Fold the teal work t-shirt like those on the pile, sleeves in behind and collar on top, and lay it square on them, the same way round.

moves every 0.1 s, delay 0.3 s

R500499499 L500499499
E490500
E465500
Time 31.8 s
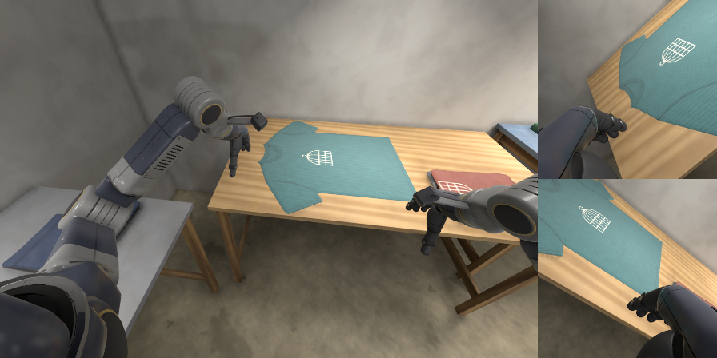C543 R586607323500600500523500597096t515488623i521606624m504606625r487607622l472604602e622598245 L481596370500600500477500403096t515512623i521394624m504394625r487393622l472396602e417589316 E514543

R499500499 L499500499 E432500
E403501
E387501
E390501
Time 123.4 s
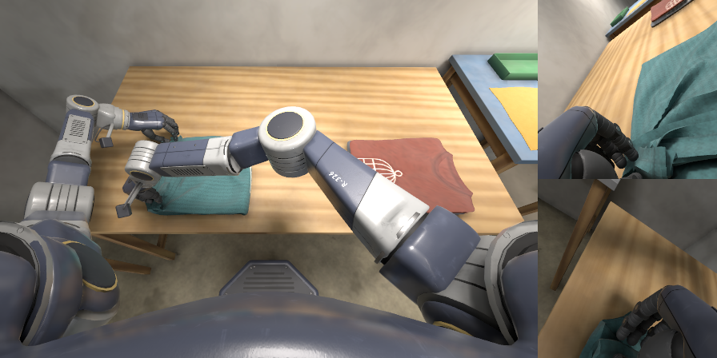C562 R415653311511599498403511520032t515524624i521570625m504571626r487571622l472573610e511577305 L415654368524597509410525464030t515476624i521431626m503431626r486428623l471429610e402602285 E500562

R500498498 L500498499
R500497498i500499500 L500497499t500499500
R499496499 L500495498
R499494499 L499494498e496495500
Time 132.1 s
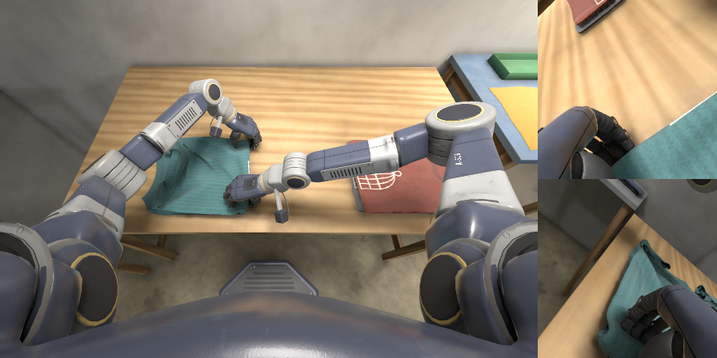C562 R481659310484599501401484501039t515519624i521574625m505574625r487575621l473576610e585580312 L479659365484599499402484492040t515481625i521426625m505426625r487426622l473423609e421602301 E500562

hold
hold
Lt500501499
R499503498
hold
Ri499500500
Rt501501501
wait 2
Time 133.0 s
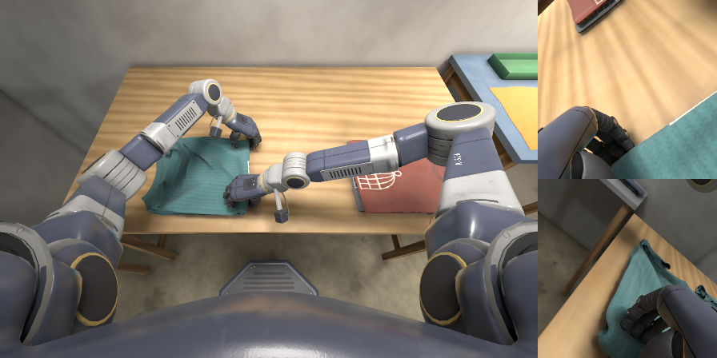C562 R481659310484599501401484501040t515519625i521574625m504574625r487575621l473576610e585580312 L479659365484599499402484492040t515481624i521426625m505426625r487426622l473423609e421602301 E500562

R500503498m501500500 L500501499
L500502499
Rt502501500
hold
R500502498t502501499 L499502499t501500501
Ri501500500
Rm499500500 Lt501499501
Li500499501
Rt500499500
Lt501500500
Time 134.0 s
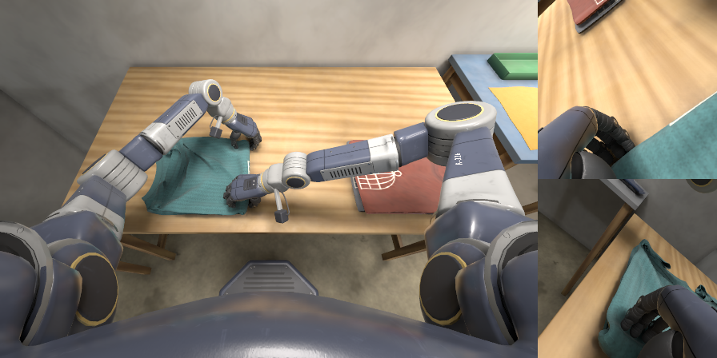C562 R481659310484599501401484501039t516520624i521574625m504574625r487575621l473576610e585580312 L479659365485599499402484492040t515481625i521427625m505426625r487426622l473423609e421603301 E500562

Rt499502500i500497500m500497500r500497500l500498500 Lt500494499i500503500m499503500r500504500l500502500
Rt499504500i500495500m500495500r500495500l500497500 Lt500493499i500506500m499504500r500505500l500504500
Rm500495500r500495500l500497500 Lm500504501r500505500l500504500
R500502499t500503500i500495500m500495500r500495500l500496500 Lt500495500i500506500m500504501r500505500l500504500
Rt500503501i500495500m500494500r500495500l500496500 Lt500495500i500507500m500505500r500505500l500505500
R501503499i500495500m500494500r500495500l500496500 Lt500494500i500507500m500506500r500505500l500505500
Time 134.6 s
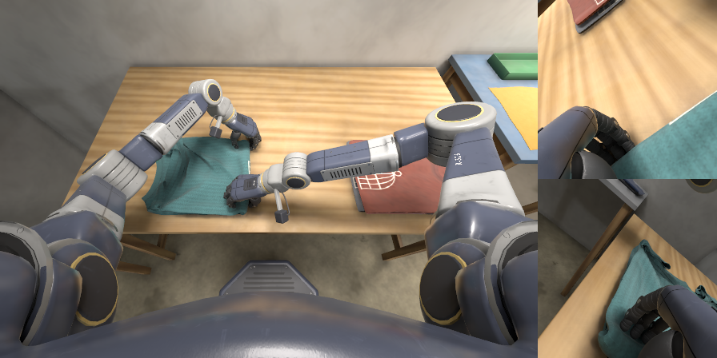C562 R481659310484599501401484501034t515523624i521572625m504571625r487571621l472574610e585580312 L479659365485599499402485492034t515478625i521430626m504429625r487430622l473426609e421603301 E500562

Rt500504500i500494500m500494500r500495500l500495500 Lt500493499i500508499m500506499r500506500l500505500
R501504499t500506500i500494500m500494500r500495500l500495500 Lt501498499i500508499m500506499r500506500l500505500
Rt500506499i500493499m500493499r500495500l500494500 Li500507499m500506499r500506500l500506500
Rt500506500i500492499m500493499r500495500l500494500 Li500506500m500505500r500506500l500506500
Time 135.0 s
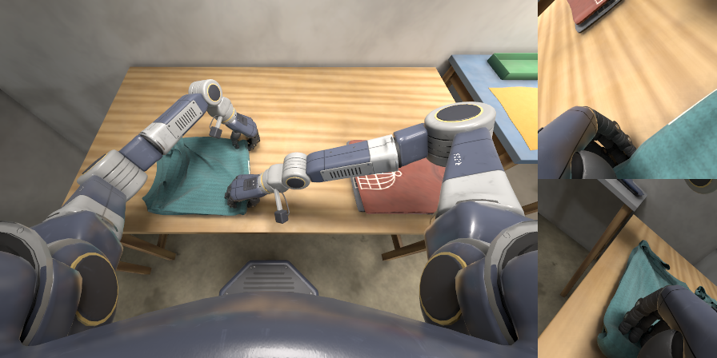C562 R481659310483599501401483501027t515525625i521568626m504566626r487565622l472569610e585580312 L479659365484599499402484492027t514476625i521436626m504434626r487436622l472432609e421603302 E500562

Rt500506500i500492499m500498499r500495500l500494500 Li500506500m500505500r500506500l500506500
Ri500498499r500495500l500494500 Li500507500m500505500r500506499l500506500
Rt500507499r500494500l500494499 Li500508499m500505500r500506499l500506500
R502503498t500508499r500494500l500493499 Li500509498m500505500r500506500l500506500
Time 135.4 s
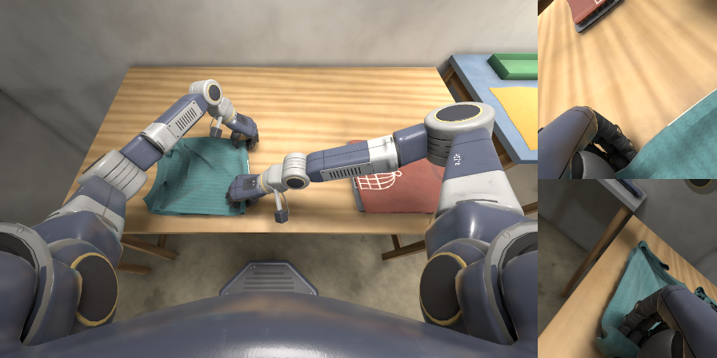C562 R480659310483598501402483501018t515529625i521563626m504562626r487559622l472562610e585580312 L479659365484599499402484492021t514477624i521443626m504441625r487443622l472439609e421603301 E500562

Rt501508499i500499500r501493499l501494500 L499502499m500506500r500505500l501506500
R501504498t501508498i499496499m500498499r501502499l500502500 Lm500506500l501505500
Rt503521493i499488497m501494498r501502499l500506500 Lm500506500
Rt504533485i499482493m501490496 Lt501484497i499507497m500504498
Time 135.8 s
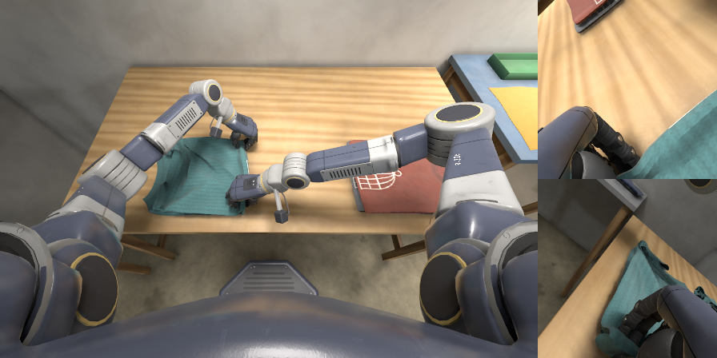C562 R480659310483599501401483501015t514533625i521564626m504563625r487555623l472553609e585580312 L479659365484599499402484492016t514478625i522449626m504446626r487450622l472447610e421603301 E500562

R501503499t505535482i499480492m501489496r500496498 Lt503470492i498514494m501507496
Rt506531484i499481493r500494498 Lt504459485i497519491m501509494
Li498519490
Rt506529485r501495498 Lt504464485m501510494
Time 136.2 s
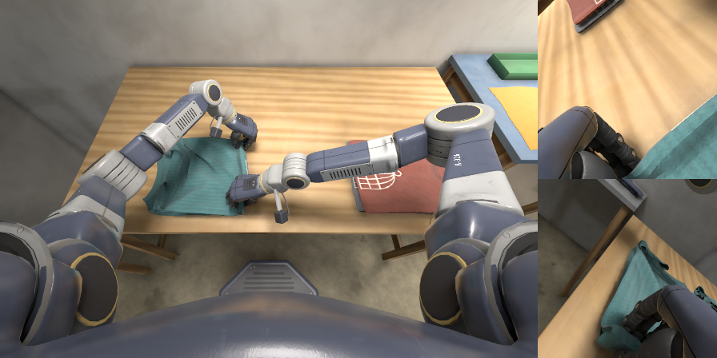C562 R480659310483598501402483501006t514541623i521562625m504562625r488557622l472558609e585580312 L479659365484599499402484492008t515475624i521453625m504451626r487452622l473451610e421603301 E500562

Rr501496498l501499500 Lt504464485m502511495
Lr500501500
R502503498r501495498 Lt504464484
Rr501496498 Lm500512493
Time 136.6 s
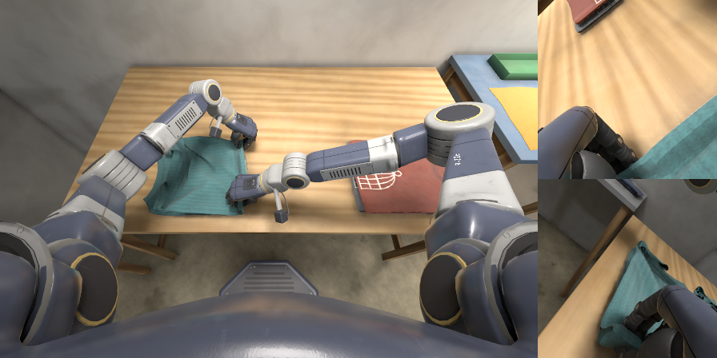C562 R480659310483599501401483501005t513541623i520562625m504561625r487556622l472558609e585580312 L479659365484599499402484492004t515470624i521452625m502452625r487452622l473451610e421603301 E500562

R502504498 L501502499
hold
hold
R502503498499500499500
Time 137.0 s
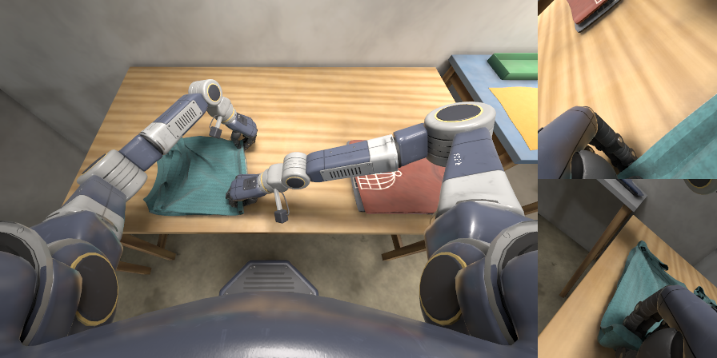C562 R480659310483599501401483501005t513541623i520562625m504561625r488556621l473557609e585580312 L479659365484599499402484492003t515470624i521451625m504451626r487453622l473451610e421602301 E500562

hold
Rm500489496
hold
R502504498
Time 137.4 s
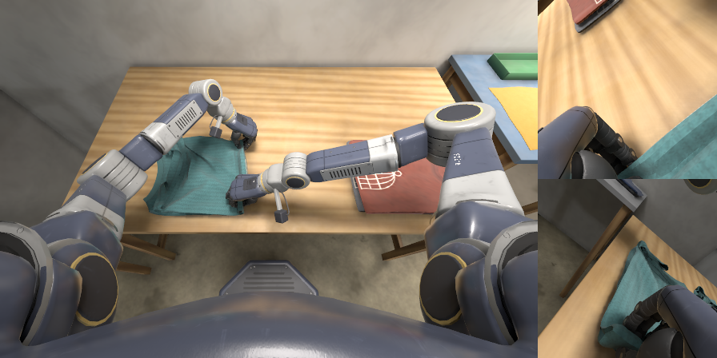C562 R480659310483598501402483501005t513541623i520562625m504562625r488556621l473557609e585579312 L479659365484599499402484492003t515470624i521451625m503452626r487453622l473451610e421602302 E500562

Ri500481493
hold
hold
Rt506530484
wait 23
R502501497 L500499499
R502499497 L500496499500500499500
R501494498 L500492499500500498500
R500488498 L500487499500500498500
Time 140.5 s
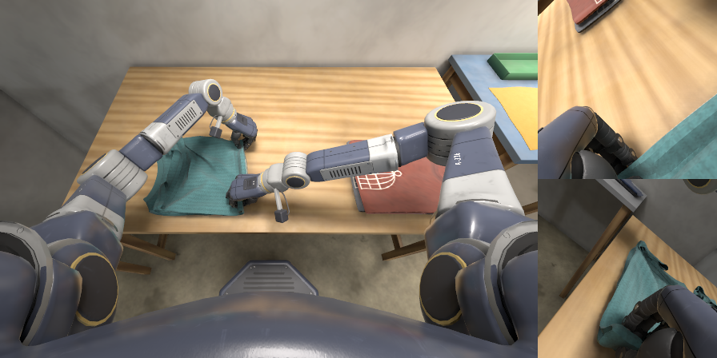C562 R480659310483598501402483501005t514542623i521561625m504561625r488556621l473557609e585579312 L479659365484599499402484492003t515469624i521451625m503452626r487453622l473451610e421602302 E500562

R500483498r500497499 L499482499500500498500
R500480498 L499478499500500497500
R499478498 L499477499500500497500
R499478498e501483503 L499477499500500497500
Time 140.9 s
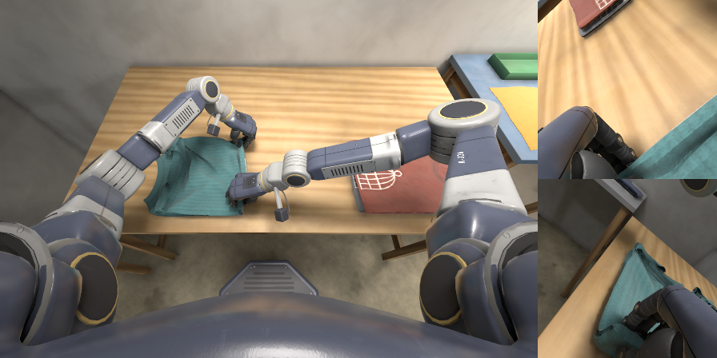C562 R481655310484599500401484501004t514542623i521561625m504561625r488556621l473557609e586577312 L479655365486599499401486493002t515469624i521451625m503452626r487453622l473451610e420602301 E500562

R499477498500500499500 L499477499500500497500
R499477498r500496499 L499477499501500497500
R499478498 L499477499501500496500
R500478497 L500477498500500496500e495492502
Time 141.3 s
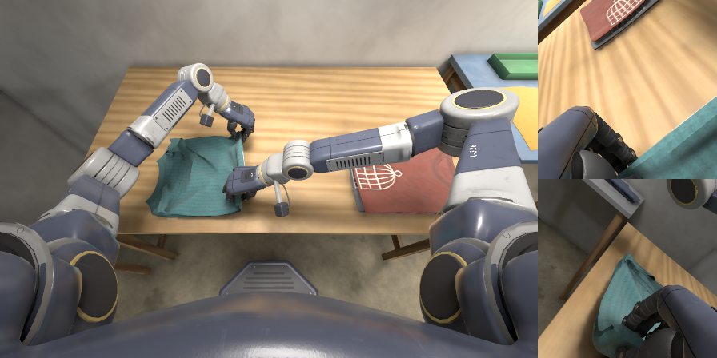C562 R480645309484599500401484501004t514542623i521561625m504561625r488556621l473557609e587570313 L478645365491600499401491493002t515468624i521451625m503452626r487453622l473451610e418600301 E500562

R500478498r501496498 L500477498500500496500
R500478498 L499477499500500496500
R500478497500500499500e500484500 L499478498500500496500e500498502
R499478497e499483500 L500479498500500497500e498495502
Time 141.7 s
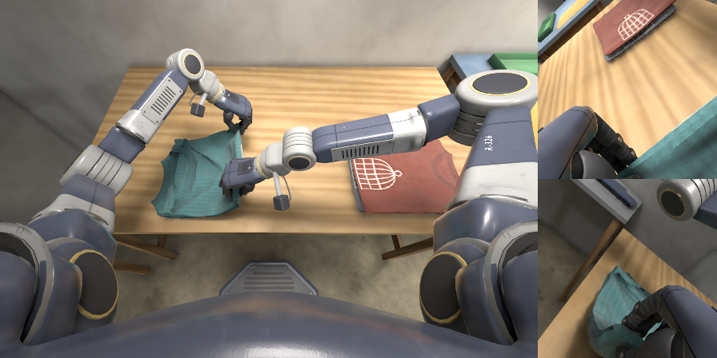C562 R480635309485599500401485501004t514542623i521561625m504561625r487555622l473557609e588564313 L478635364497600500400497493002t515468624i521451625m503452626r487453622l473451610e415597301 E500562

R499481497 L500481498500500497500e496493502
R500485497 L500484498500500497500
R500489498 L500489498
R500493499 L500493499500499499500
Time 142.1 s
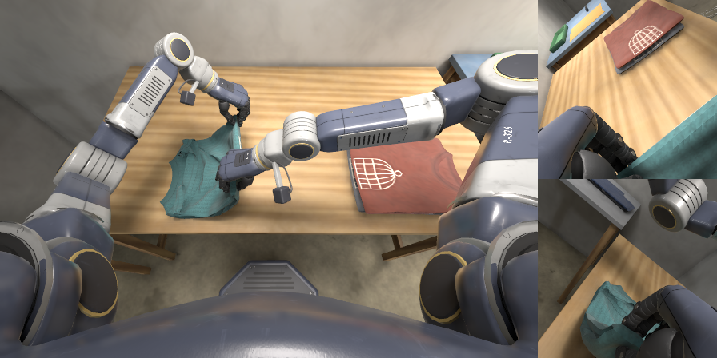C562 R480626309485599500401485501004t514542623i521561625m504561625r488555621l473557609e588557313 L478625364502600500400502493002t515468624i521451625m503452626r487453622l473451610e413595302 E500562

R501497499500500499500
L500499499
hold
hold
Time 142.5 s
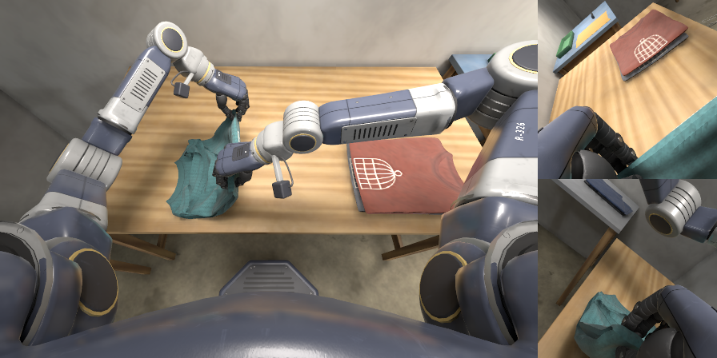C562 R480621308486599500401486501004t514542623i521561625m504561625r488555621l473557609e588555313 L478621364505600500400505492002t515468624i521450625m503452626r487453622l473451610e413594302 E500562

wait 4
R500498498 L500498499
R500496498 L500496499501500499500
R500493498 L501493499
R500491498 L501491498
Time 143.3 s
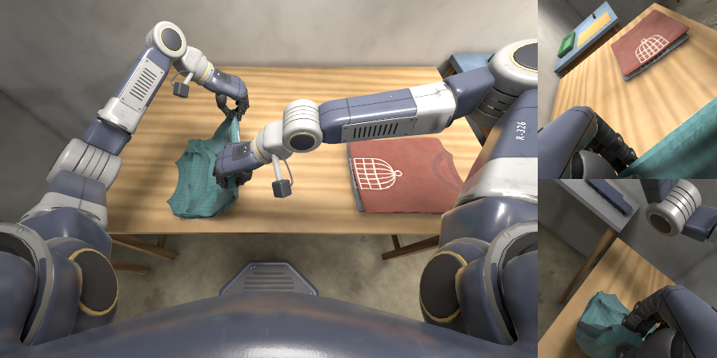C562 R480621308486599500401486501004t514542623i522561625m504561625r488555621l473557609e588555313 L478621364505600500400505492002t515468624i521450625m503452626r487453622l473451610e413594302 E500562

R500489498 L501489498500501499500
R500488498 L500487498
R500485498e500492499 L500485498500500499500
R500483498e502489498 L500483498500500498500
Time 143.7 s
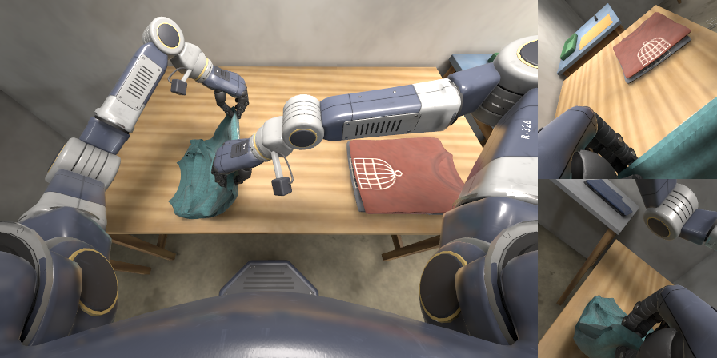C562 R480618308486599500401486501004t514542623i522561625m504561625r488555621l473557609e588554312 L478617364507600501401507492002t515468624i521450625m503452626r487453622l473451610e413593302 E500562

R500480498 L499480498501500498500
R500478497 L500478498501500498500
R500475497 L500475498500500498500
R501474497 L500474497500500498500e498486505
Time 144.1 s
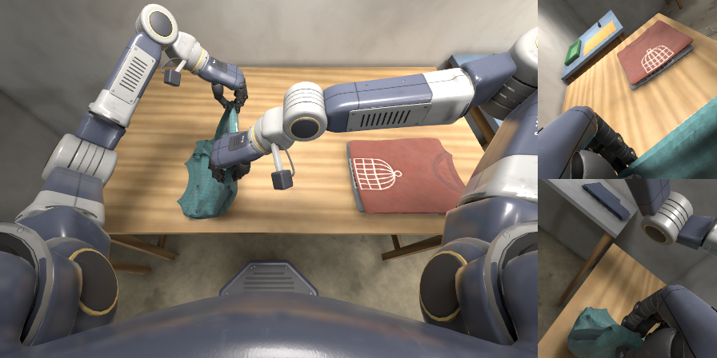C562 R480610308486599500401486501004t514542623i522561625m504561625r488555621l473557609e589549312 L478610363509600501401509493002t515468624i521450625m503452626r487453622l473451610e412591303 E500562

R501473497500500499500 L500473497500500498500
R500472497e499486497 L500473496500500498500
R500472497 L501472496501500497500
R501472497 L501472497501500497500
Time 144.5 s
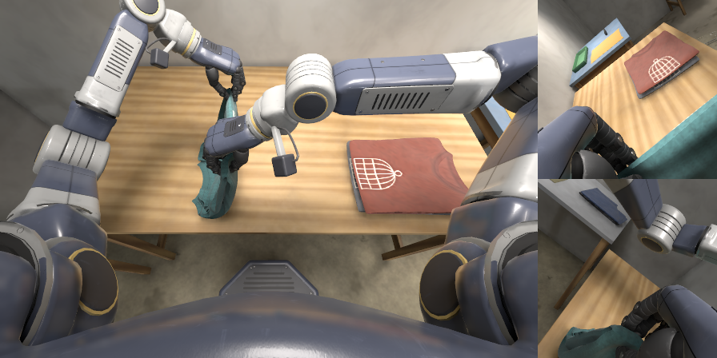C562 R480599307487599500401487501004t514542623i522561625m504561625r488555621l473557609e590545310 L478599363512599501401512493002t515468624i521450625m503452626r487453622l473451610e411586305 E500562

R503472497500500499500 L503473496500500497500
R506473497 L507473496500500498500
R510474496500501499500 L510474496500500498500
R513475496e507503497 L512474496500500498500e504486507
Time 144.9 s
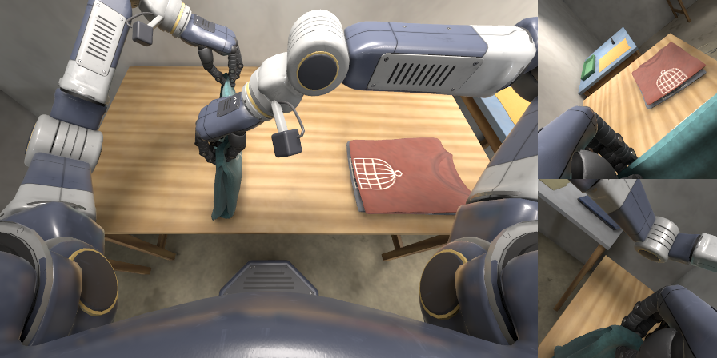C562 R480587306488599500401488501004t514542623i522561625m504561625r488555621l473557609e590540309 L479587361517599502402517493002t515468624i521450625m503451626r487453622l473451610e411581306 E500562

R514477495500500498500e507506498 L514476496500500498500e506484507
R516478496e507507498 L516478496500500498500t504466485
R519480496499500498500e509509497 L518480496500500498500
R522484496e512509494 L521483496501500498500
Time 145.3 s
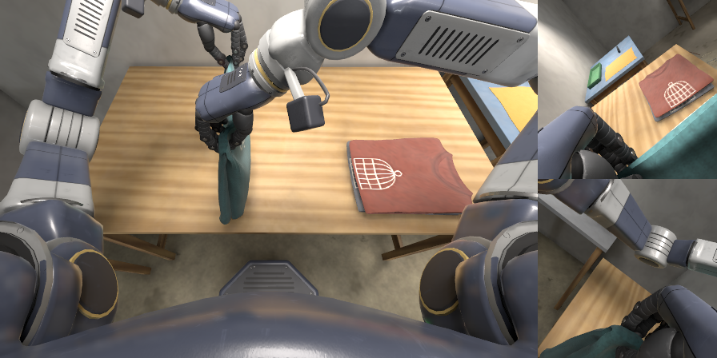C562 R485576305490599500401490502004t514542623i522561625m504561625r488555621l473557609e593540307 L484576360519598502402519493002t515468624i521450625m503451626r487453622l473451610e413575309 E500562

R524488496500500499500e513511493 L524488496501500497500
R526492497500500498500e515512492 L526491496
R527494497e516510489 L527493496500500498500
R527495496e517508486 L527495497
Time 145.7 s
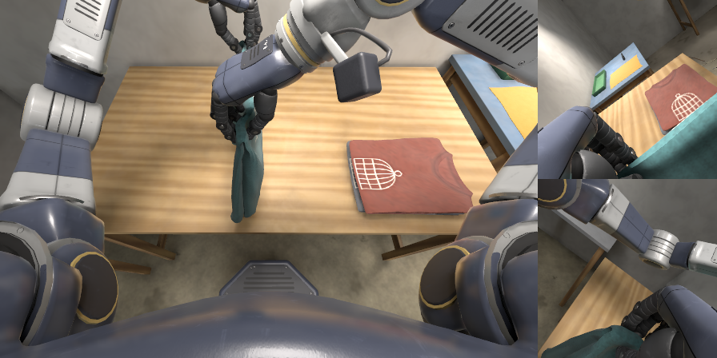C562 R495569304491600500400491502004t514542623i522561625m504561625r488555621l473557609e599544304 L493569359523597502403523493002t515467624i521450626m503451626r487453622l473451610e417572312 E500562

R526496496500500498500 L527496497500500498500
R526496497 L527496497
R527497498 L527497497
R527498498500499499500 L527498498501500499500
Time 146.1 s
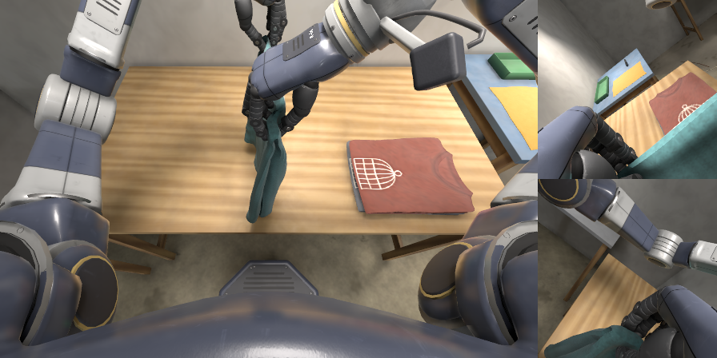C562 R507566303494600500400494502004t514542623i522561625m504561625r488555621l473557609e606547298 L505566358525597502403525493002t515467624i521450626m503451626r487453622l473451610e424570315 E500562

R527499498500499498500e514508484 L527499498501500498500
R527499499500500498500 L526499498
R526499498 L526499499500499499500
R526499498500500499500 L526499499500499499500e517493504
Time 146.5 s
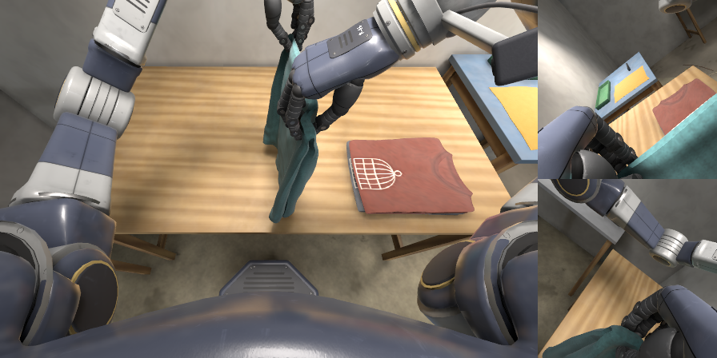C562 R519566303495600500400495501004t514542623i522561625m504561625r488555621l473557609e613553291 L517566358527596502404527494002t515467624i521450626m503451626r487453622l473451610e431569318 E500562

R526500499500500498500 L526499499500500498500
R525500499e509507484 L525499498
R523499499 L523499498501500499500
R521499499500500498500 L521499499
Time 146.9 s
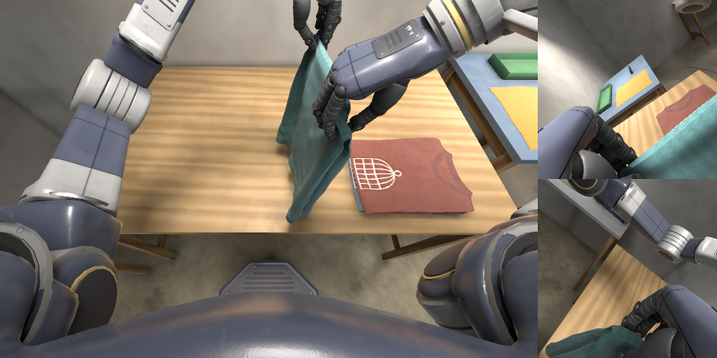C562 R531566303497600500400497501004t514542623i522561625m504561625r488555621l473557609e619558284 L529566358528596502404528493002t515467624i521450626m503451626r487453622l473451610e439567319 E500562

R519499498 L518499499
R516499499 L516499498500500499500
R514500499 L514499499
R512499498500500499500 L512499499
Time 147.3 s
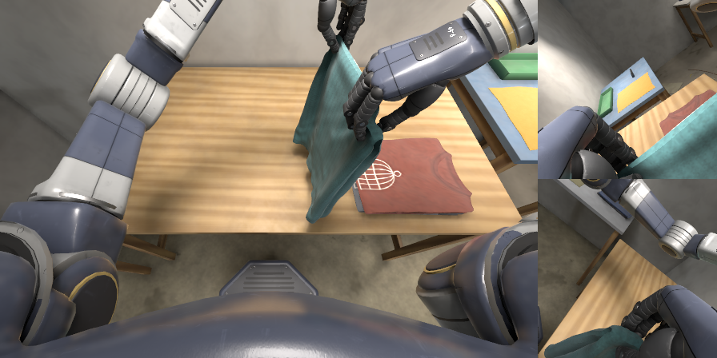C562 R542566303498600500400498501004t514542623i522561625m504561625r488555621l473557609e622562278 L539566358529596503404529493002t515467624i521450626m503451626r487453622l473451610e446565320 E500562

R509499498e503500493 L509499498
R507499499500500499500 L507499499
R505499499 L505499499
R503499499 L503499499
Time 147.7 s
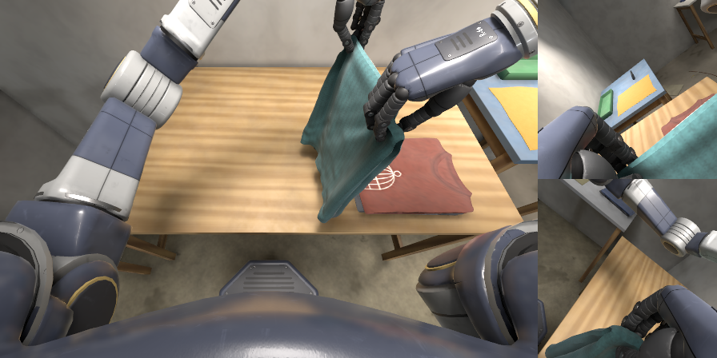C562 R547566303499600500400499501004t514542623i522561625m504561625r488555621l473557609e623564274 L545566358529596503405529493002t515467624i521450626m503451626r487453622l473451610e451564320 E500562

hold
L499499498500500499500
hold
hold
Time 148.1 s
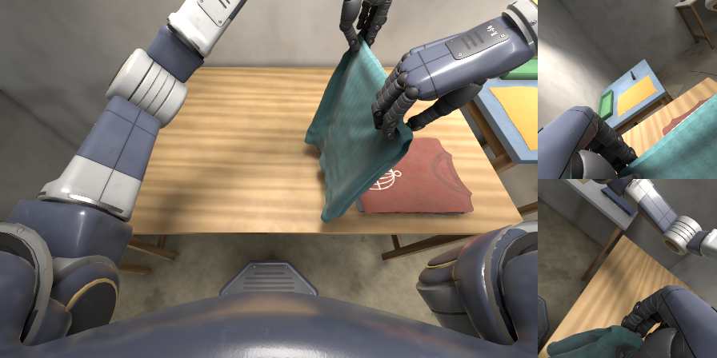C562 R550566303499600500400499501004t514542623i522561625m504561625r488555621l473557609e624564273 L548566358529596503405529493002t515467624i521450626m503451626r487453622l473451610e453564320 E500562

hold
hold
L498499499
R498499498 L497499498
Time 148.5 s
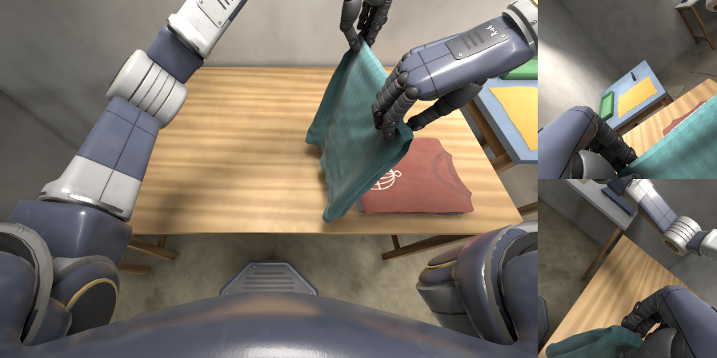C562 R550566303500600500400500501004t514542623i522561625m504561625r488555621l473557609e624564273 L548566358530595503405530493002t515467624i521450626m503451626r487453622l473451610e453564320 E500562

hold
R498499499
hold
L499499499
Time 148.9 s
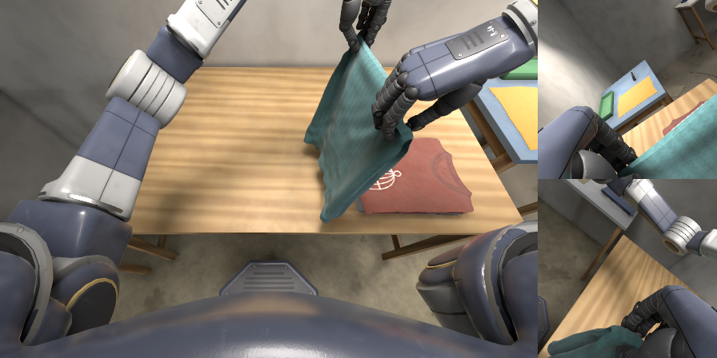C562 R549566303500600500400500501004t514542623i522561625m504561625r488555621l473557609e624564273 L547566358530595503405530493002t515467624i521450626m503451626r487453622l473451610e452565320 E500562

hold
hold
hold
hold
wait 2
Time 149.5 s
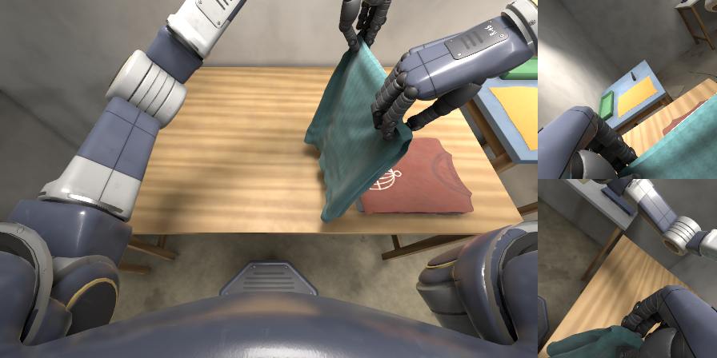C562 R549566303500600500400500501004t514542623i522561625m504561625r488555621l473557609e624564273 L547566358530595503405530493002t515467624i521450626m503451626r487453622l473451610e452564320 E500562

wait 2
B501497500
B501491500
B501483500
B502475500
B503467500
B503461500
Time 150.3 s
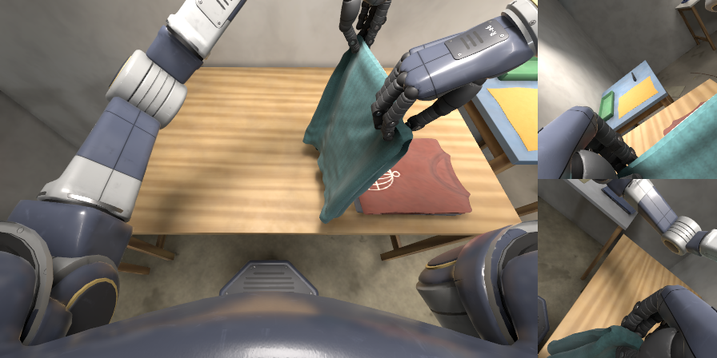C562 R550566303500600500400500501004t514542623i522561625m504561625r488555621l473557609e625564273 L548566358530595503405530493002t515467624i521450626m503451626r487453622l473451610e454564320 E500562

B503456500
B503452500
B503447501
B504444501
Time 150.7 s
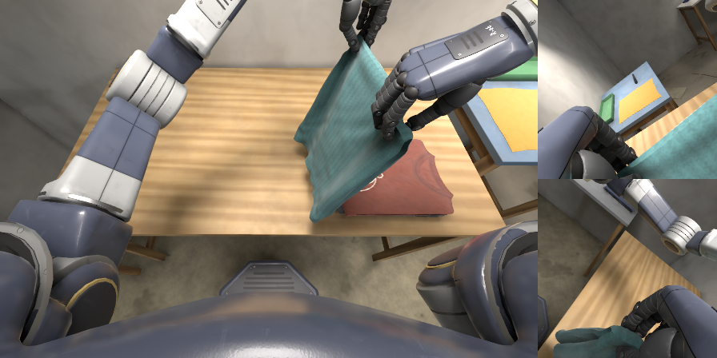C562 R549566303500600500400500501004t514542623i522561625m504561625r488555621l473557609e624564273 L547566358530595503405530493002t515467624i521450626m503451626r487453622l473451610e453564320 E500562

B504441500
R500500499 B504439500
B504438500
B505439500
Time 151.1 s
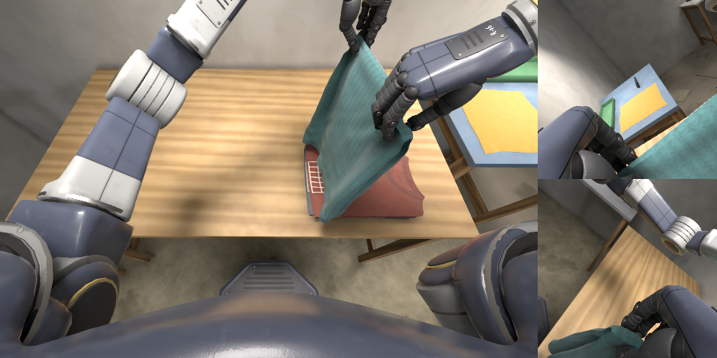C562 R549566303500600500400500501004t514542623i522561625m504561625r488555621l473557609e624564273 L547566358530595503405530493002t515467624i521450626m503451626r487453622l473451610e453564320 E500562

B505440500
B504442500
B504445500
B504449500
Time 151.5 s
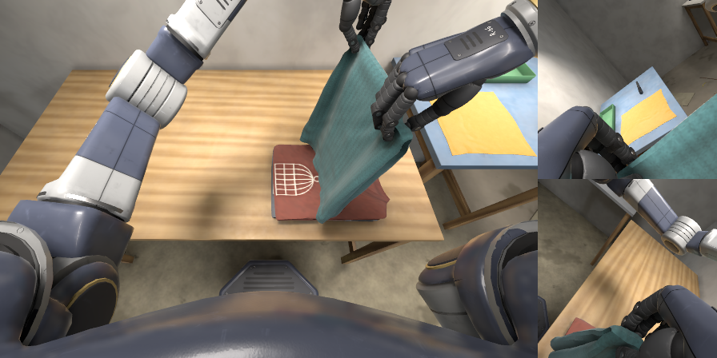C562 R549566303499600500400499501004t514542623i522561625m504561625r488555621l473557609e623564273 L547566358530595503405530493002t515467624i521450626m503451626r487453622l473451610e452564320 E500562

B503453500
B503458501
B503464501
B502471500
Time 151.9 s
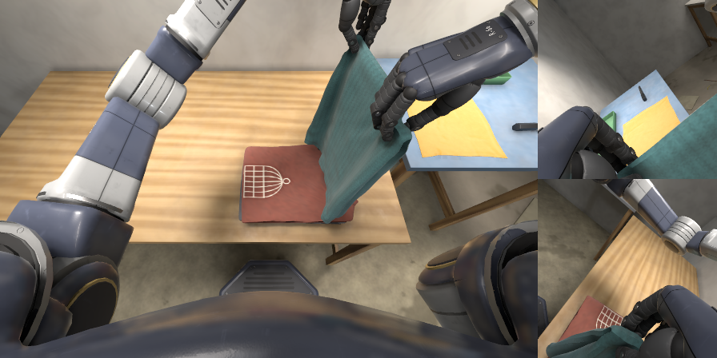C562 R549566303499600500400499501004t514542623i522561625m504561625r488555621l473557609e623564273 L547566358530595502405530493002t515467624i521450626m503451626r487453622l473451610e451564320 E500562

B501478500
B501485500
B500493500
hold
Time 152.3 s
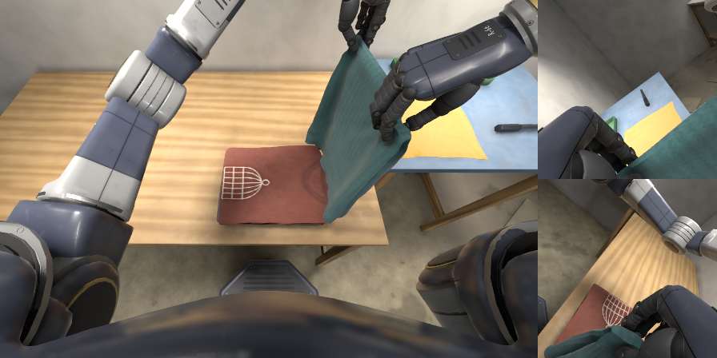C562 R549566303499600500400499501004t514542623i522561625m504561625r488555621l473557609e623564273 L547566358530595502405530493002t515467624i521450626m503451626r487453622l473451610e451565320 E500562

hold
hold
hold
hold
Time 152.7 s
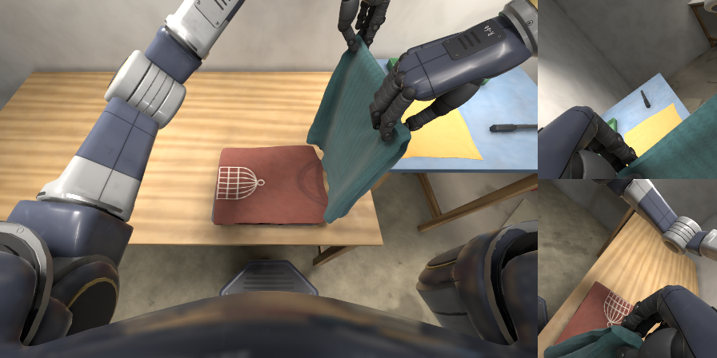C562 R549566303500600500400500501004t514542623i522561625m504561625r488555621l473557609e624564273 L547566358530595503405530493002t515467624i521450626m503451626r487453622l473451610e452565320 E500562

hold
hold
hold
hold
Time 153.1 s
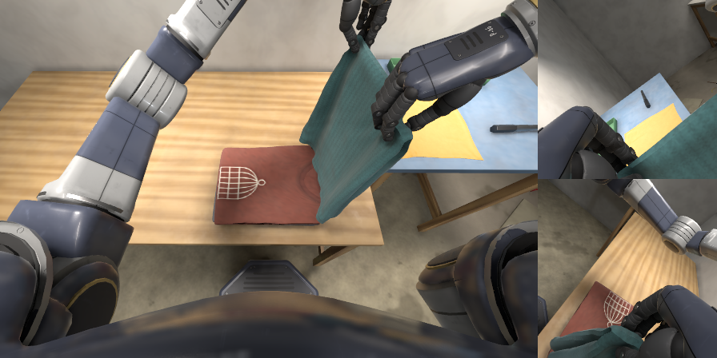C562 R549566303499600500400499501004t514542623i522561625m504561625r488555621l473557609e623564273 L547566358530595503405530493002t515467624i521450626m503451626r487453622l473451610e452564320 E500562

hold
hold
hold
hold
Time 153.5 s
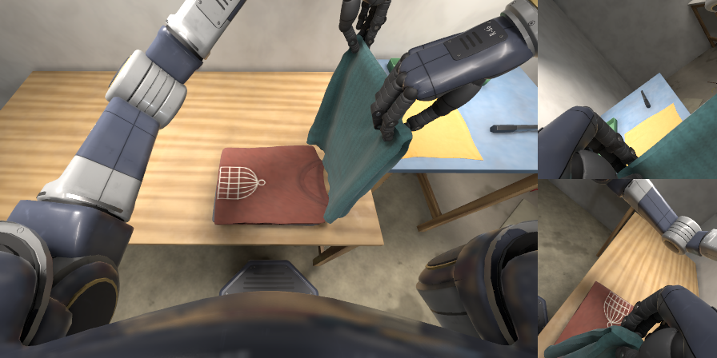C562 R549566303500600500400500501004t514542623i522561625m504561625r488555621l473557609e624564273 L547566358530595503405530493002t515467624i521450626m503451626r487453622l473451610e452564320 E500562

R499499499
hold
hold
hold
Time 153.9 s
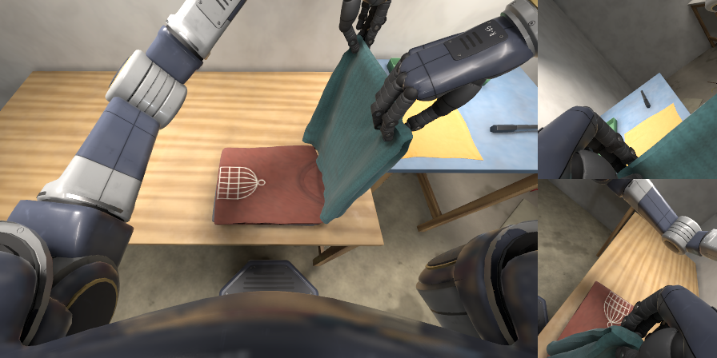C562 R549566303500600500400500501004t514542623i522561625m504561625r488555621l473557609e624564273 L547566358530595503405530493002t515467624i521450626m503451626r487453622l473451610e452564320 E500562

hold
hold
hold
hold
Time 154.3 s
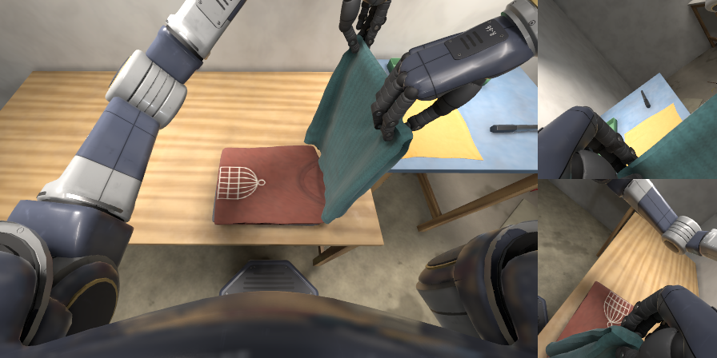C562 R549566303500600500400500501004t514542623i522561625m504561625r488555621l473557609e624564273 L547566358530595503405530493002t515467624i521450626m503451626r487453622l473451610e452564320 E500562

hold
hold
hold
hold
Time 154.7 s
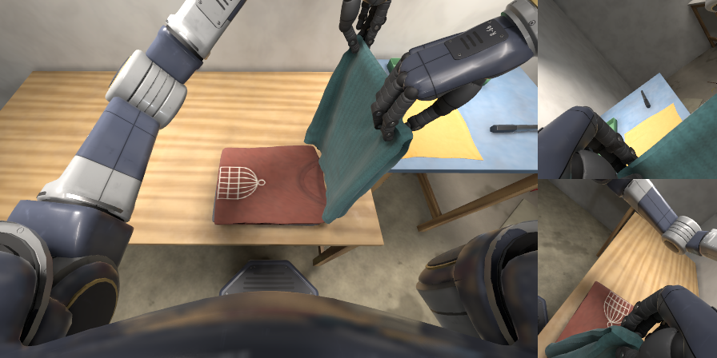C562 R549566303500600500400500501004t514542623i522561625m504561625r488555621l473557609e624564273 L547566358530595503405530493002t515467624i521450626m503451626r487453622l473451610e452564320 E500562

hold
hold
hold
hold
